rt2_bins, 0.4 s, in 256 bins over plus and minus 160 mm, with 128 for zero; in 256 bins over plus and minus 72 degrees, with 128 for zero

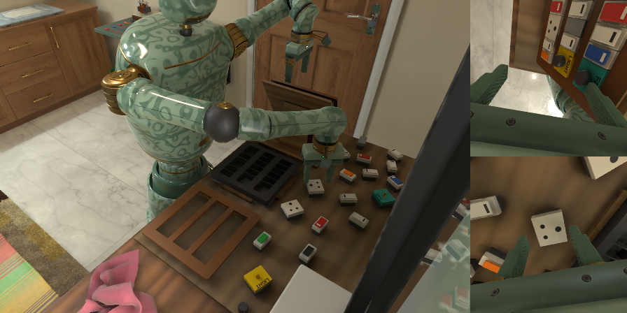R 597 24 75, 0 1 -100, -78 -63 0, 57. L 364 287 250, 0 0 -100, 0 -100 0, 110. Base. Camera 814 -682 740, -46 62 -64, 80 60 -1

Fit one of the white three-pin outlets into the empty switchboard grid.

0 126 127 109 127 127 128 123 128 128 128 128 128 128 0 128 128 128
